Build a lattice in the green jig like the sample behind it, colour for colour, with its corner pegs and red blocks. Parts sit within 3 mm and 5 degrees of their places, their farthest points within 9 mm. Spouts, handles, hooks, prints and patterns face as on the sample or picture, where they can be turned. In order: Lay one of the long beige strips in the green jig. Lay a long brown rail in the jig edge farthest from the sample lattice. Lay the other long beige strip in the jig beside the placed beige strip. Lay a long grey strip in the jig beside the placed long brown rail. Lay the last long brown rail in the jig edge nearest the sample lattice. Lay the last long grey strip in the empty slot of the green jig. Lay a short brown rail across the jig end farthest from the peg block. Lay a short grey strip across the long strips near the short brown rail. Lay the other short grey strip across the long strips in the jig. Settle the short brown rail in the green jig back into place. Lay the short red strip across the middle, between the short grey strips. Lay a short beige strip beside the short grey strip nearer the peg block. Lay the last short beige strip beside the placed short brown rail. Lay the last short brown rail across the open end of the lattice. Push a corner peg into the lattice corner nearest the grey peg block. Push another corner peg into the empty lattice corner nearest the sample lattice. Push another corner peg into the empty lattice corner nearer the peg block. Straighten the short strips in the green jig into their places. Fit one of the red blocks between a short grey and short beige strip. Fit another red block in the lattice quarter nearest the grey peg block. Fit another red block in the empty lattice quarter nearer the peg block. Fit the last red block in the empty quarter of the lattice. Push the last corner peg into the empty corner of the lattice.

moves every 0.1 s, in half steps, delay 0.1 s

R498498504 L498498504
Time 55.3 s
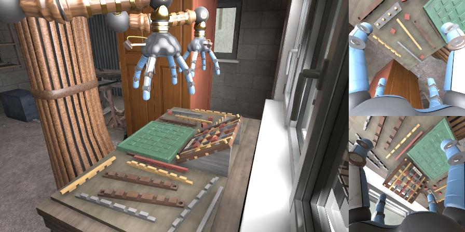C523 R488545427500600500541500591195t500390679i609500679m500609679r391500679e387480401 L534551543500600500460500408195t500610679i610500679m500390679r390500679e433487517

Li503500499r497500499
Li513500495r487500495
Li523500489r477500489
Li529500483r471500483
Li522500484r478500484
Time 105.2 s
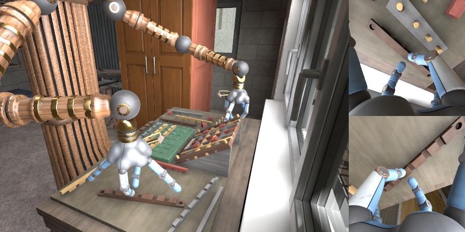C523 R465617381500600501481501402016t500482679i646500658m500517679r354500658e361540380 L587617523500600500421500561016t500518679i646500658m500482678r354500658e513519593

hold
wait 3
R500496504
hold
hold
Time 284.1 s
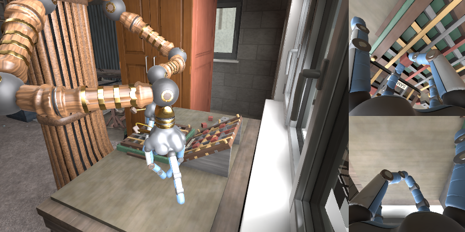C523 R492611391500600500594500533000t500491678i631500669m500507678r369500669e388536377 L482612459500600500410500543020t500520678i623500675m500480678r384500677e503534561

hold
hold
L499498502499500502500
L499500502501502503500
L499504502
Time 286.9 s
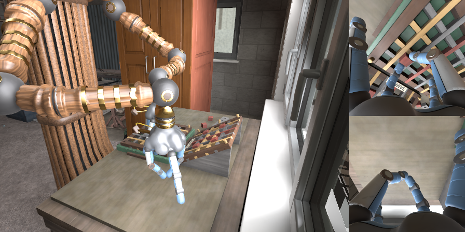C523 R492611391500600500594500533000t500491678i631500669m500507678r369500669e388536377 L482614460498600500410498544025t500522678i623500675m500477679r384500677e503535562

L497478501i505500497m499499499r494500497
L496480500t500501500i509500495r489500494
L496486500t500501501i515500490m500499501r484500491
Lt500501501i513500491m500499501r484500490
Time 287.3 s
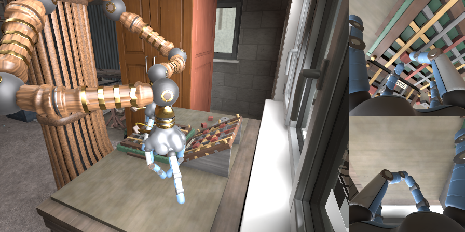C523 R492611391500600500594500533000t500491678i631500669m500507678r369500669e388536377 L482610459498600500410498544027t500523678i629500671m500477678r376500673e503534561

Lt500501501i512500490r486500490
Li506500495r488500491
Lt500498500i507500493m500503500r490500492
Lt500495500m500505500
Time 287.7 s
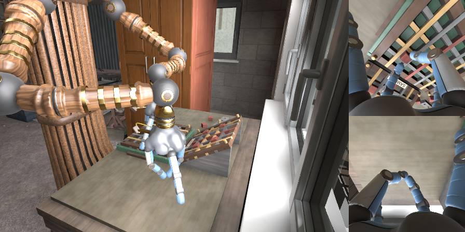C523 R492611391500600500594500533000t500491678i631500669m500507678r369500669e388536377 L482610459498600500410498544029t500524679i640500663m500476679r358500661e504534561

Lm500505500
Lt500495500m500505500
Lt500495500m500505500
Lt500495500m500505500
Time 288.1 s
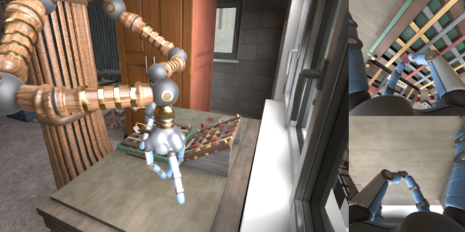C523 R492611391500600500594500533000t500491678i631500669m500507678r369500669e388536377 L482610459498600500410498544015t500517679i640500662m500482679r354500657e504534561

Lt500495500m500506500
Lt500495500m500506500
Lt500495500m500506499
Lt500495500m500506499
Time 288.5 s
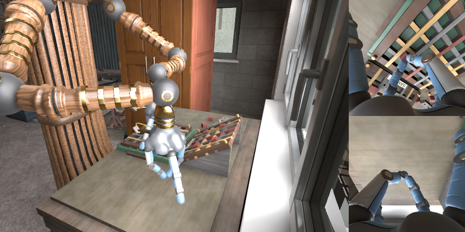C523 R492611391500600500594500533000t500491678i631500669m500507678r369500669e388536377 L482610459498600500410498544004t500512679i640500662m500488680r354500657e504534561

L499500502t500495500m500505500
L499504502t500494497i504500496m500510495r502500502
L499510502t500484490i501500499m500524485r505500505e501498498
L498512504t500489493i493500506m500517490r508500506
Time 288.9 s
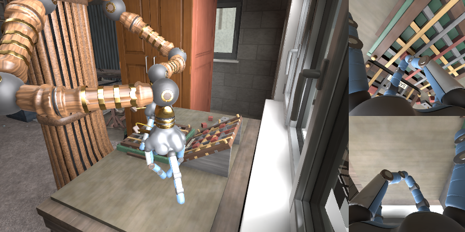C523 R492611391500600500594500533000t500491678i631500669m500507678r369500669e388536377 L482611459498600500410498544000t500507679i639500663m500493679r356500659e504534561

L500512504i492500506r508500506
L499514506t500480487i495500503m500528480r508500506
L499516506t500473481i497500502m500536470r508500505
Li495500503m500536471r508500505
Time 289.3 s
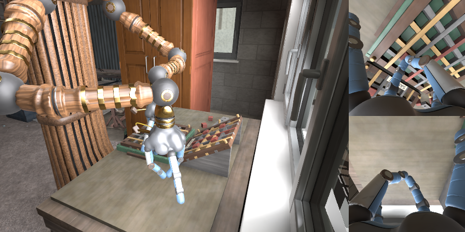C523 R492611391500600500594500533000t500491678i631500669m500507678r369500669e388535377 L482612459499600500410499544000t500507679i631500669m500494678r365500666e503535561

L500514504t500474482i493500504r508500505
L500502504r508500505
L500490504i494500503r508500505
L498488504i494500503r509500504
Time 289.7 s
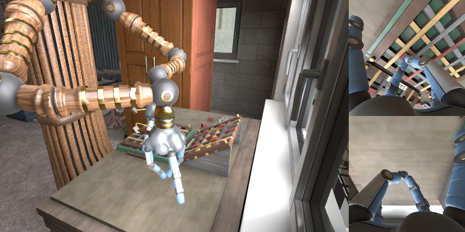C523 R492611391500600500594500533000t500491678i631500669m500507678r369500669e389536377 L482612460498600500410498544000t500507679i624500673m500494678r376500673e503535561

L496490503i494500503r508500504
Li495500502
Li496500502
L501496503t500475482m500535471
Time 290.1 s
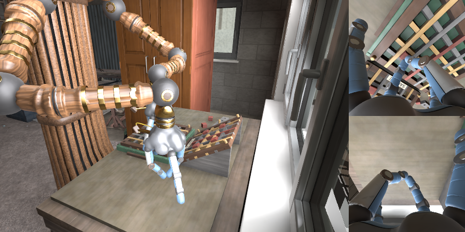C523 R492611391500600500594500533000t500491678i631500669m500507678r369500669e388536377 L482611460499600500410499544000t500507679i618500676m500494678r384500677e503534562

L503484504500494500500t500485488i506500497m500524481r493500496
L504470509503484499500t500506498i517500490m500498496r481500489e506490497
L512460527506476497500t500517501i523500485m500478503r478500486e511486506
L522456547509470496500t500516502i522500484m500479502r483500489e511490522
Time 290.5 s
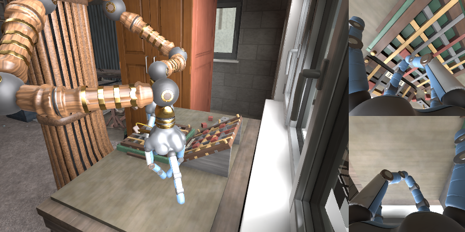C523 R492611391500600500594500533000t500491678i631500669m500507678r369500669e388535377 L483605462500600502406499534004t500513677i632500668m500489676r368500668e505533563

L531468563510468499500t500514502i513500490r488500492e508498539
L537482573510468499500i507500495r492500494e505502549
L543492576510466499500i503500498r495500496e502506554
L543498576510466499500t500500499e512486552
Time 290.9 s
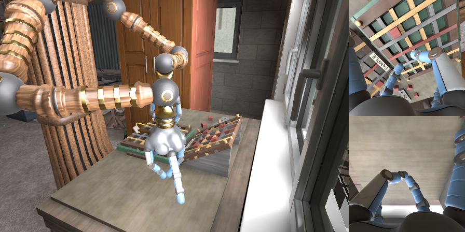C523 R492611391500600500594500533000t500491678i631500669m500507678r369500669e388536377 L490600475500600508401499513034t500527679i646500658m500473679r356500659e506533571

L540500577512468500500e520470550
L542500578512468500500e516474550
L543500576512466500500t500500501m500501500e520466550
L542498578511466501500e516468550
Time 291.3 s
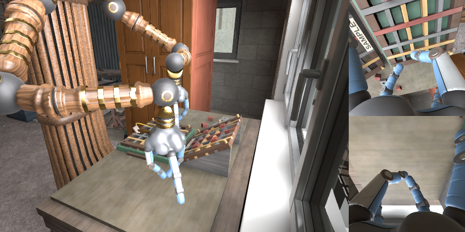C523 R492611391500600500594500533000t500491678i631500669m500507678r369500669e388535377 L499601492497599515401499487034t500526678i646500657m500473679r354500658e509529584

L543498579510468503500e508478552
L543500576510468503500e513466551
Rt500503499 L543498576510466503500e511466547
L546498574510466503500e499482547
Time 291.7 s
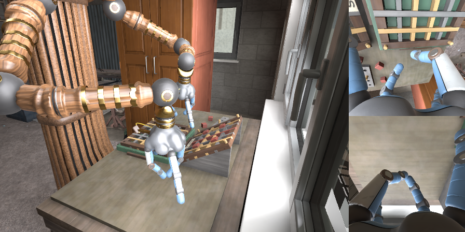C523 R492611391500600500594500533000t500491678i631500669m500507678r369500669e388536377 L509601509491597521407500462033t500526679i646500657m500474679r354500658e511522596

L552500567509468505500e494494540
L558500557509468505500
L560498533509466505500
Rt500502499 L560502508509466505500
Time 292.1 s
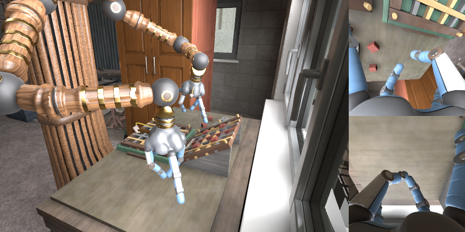C523 R492611391500600500594500533000t500491678i631500669m500508678r369500669e388536377 L520601522481595524420499440033t500526679i646500657m500474679r354500658e510520606

L555512487509470505500
L546522482506474506500e510502448
L527530488504482502500
L512530495501492498500
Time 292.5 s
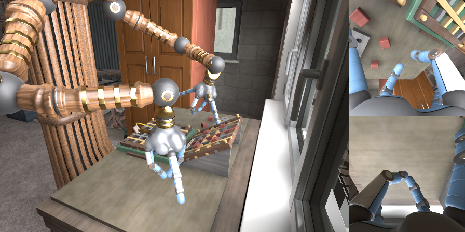C523 R492611391500600500594500533000t500491678i631500669m500508678r369500669e388535377 L532604520471593524436500423033t500526679i646500657m500474679r354500658e512521599

L500518500
hold
hold
L499500502500500500500
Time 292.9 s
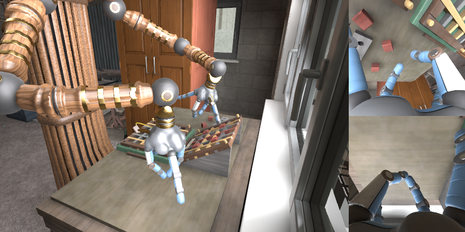C523 R492611391500600500594500533000t500491678i631500669m500508678r369500669e388535377 L532608519471593523437500422033t500526679i646500657m500474679r354500658e511522597

hold
hold
L497512501
L497528501
